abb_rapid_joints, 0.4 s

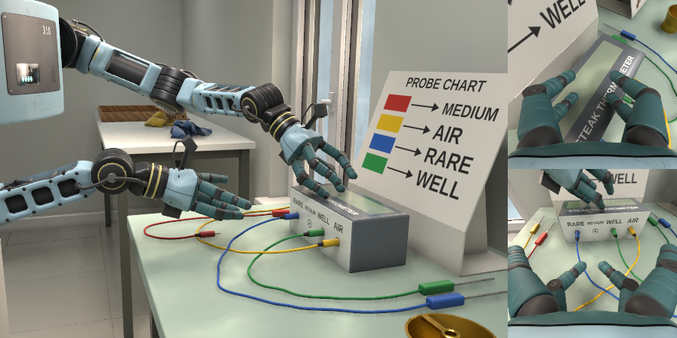R joints -12 5 -16 119 5 -33 87, 521 -93 87, 90 32 -30, 34 -94 0, 112, tips 19 -92 115, 19 92 115, -19 17 131, -19 -17 131. L joints 65 8 -70 58 -136 40 -69, 700 -41 117, 67 -42 -62, -53 -85 0, 46, tips 19 31 131, 19 -31 131, -19 -30 131, -19 29 131. Torso joints 742. Base. Camera 625 -939 326, -9 98 -20, 100 9 1
T_ROB_R: MoveAbsJ [-12.3,5.4,-16.5,119.1,5.3,-33.4,86.6], vmax, fine, tool0;
T_ROB_R: g_MoveTo 111.7;
T_ROB_R: Set_thumb [18.6,-92.4,114.7];
T_ROB_R: Set_index [18.6,91.6,115.1];
T_ROB_R: Set_middle [-18.6,16.7,131.0];
T_ROB_R: Set_ring [-18.6,-16.9,131.0];
T_ROB_L: MoveAbsJ [65.4,8.5,-69.6,58.5,-135.6,40.5,-68.7], vmax, fine, tool0;
T_ROB_L: g_MoveTo 45.8;
T_ROB_L: Set_thumb [18.6,31.1,131.3];
T_ROB_L: Set_index [18.6,-30.9,131.4];
T_ROB_L: Set_middle [-18.6,-29.8,130.8];
T_ROB_L: Set_ring [-18.6,29.4,130.8];
Set_torso [742.0];
Set_base [0.0,0.0,0.0];

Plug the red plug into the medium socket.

T_ROB_R: MoveAbsJ [-26.1,-5.2,-21.5,121.7,-11.2,-26.4,87.1], vmax, fine, tool0;
T_ROB_R: Set_index [18.6,91.4,115.3];
T_ROB_R: Set_middle [-18.6,16.7,131.1];
T_ROB_R: Set_ring [-18.6,-17.5,130.7];
T_ROB_L: MoveAbsJ [65.1,8.0,-69.8,56.8,-135.1,39.7,-69.7], vmax, fine, tool0;
T_ROB_L: g_MoveTo 46.5;
T_ROB_L: Set_thumb [18.6,31.3,131.4];
T_ROB_L: Set_index [18.6,-31.3,131.4];
T_ROB_L: Set_middle [-18.6,-46.2,131.8];
T_ROB_L: Set_ring [-18.6,37.5,131.8];
Set_torso [740.9];
Set_base [0.1,0.1,0.0];
